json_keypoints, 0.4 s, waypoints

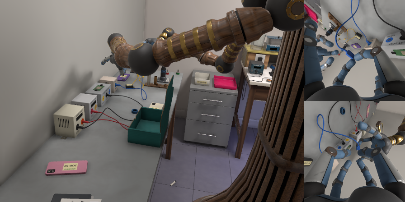R 627 -463 1027, 47 77 -44, 61 7 79, 35, tips 0 -27 179, 27 0 179, 0 27 178, -28 0 179. L 695 -387 1003, 3 -76 -65, 1 65 -76, 1, tips 0 13 164, 133 0 167, 0 -8 160, -133 0 168. Base. Camera 329 1040 1465, 13 -90 -42, -98 -17 5
{"right": {"points": [570.8, -554.9, 1079.3, 610.5, -464.8, 1005.3, 644.3, -461.0, 1048.5], "thumb": [0.0, -27.2, 178.6], "index": [27.3, 0.3, 179.0], "middle": [-0.3, 27.4, 178.5], "ring": [-27.7, 0.4, 179.1]}, "left": {"points": [691.9, -296.0, 1081.4, 695.4, -379.9, 995.0, 695.2, -394.0, 1011.3], "thumb": [0.0, 12.6, 163.7], "index": [132.8, 0.0, 167.3], "middle": [-0.1, -8.5, 160.2], "ring": [-132.7, 0.2, 167.6]}, "base": [0.0, 0.0, 0.000]}

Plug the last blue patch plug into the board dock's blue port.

{"right": {"points": [577.6, -530.0, 1065.5, 616.9, -434.6, 998.4, 650.3, -433.6, 1041.8], "thumb": [0.0, -27.6, 179.4], "index": [27.2, 0.3, 179.0], "middle": [-0.3, 27.1, 178.3], "ring": [-27.9, 0.6, 179.6]}, "left": {"points": [688.6, -297.6, 1074.7, 691.3, -383.4, 990.2, 691.8, -396.2, 1005.6], "thumb": [0.0, 7.6, 159.7], "index": [127.8, 0.0, 170.3], "middle": [-0.2, -6.8, 159.3], "ring": [-127.7, 0.2, 170.6]}, "base": [0.1, 0.0, -0.001]}
